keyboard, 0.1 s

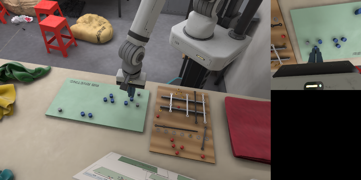R -4 587 457, 0 100 0, -98 0 19, 3. Base. Camera 650, 2 77 63, 100 -2 0

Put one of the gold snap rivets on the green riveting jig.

> d1 f6 s1 x3
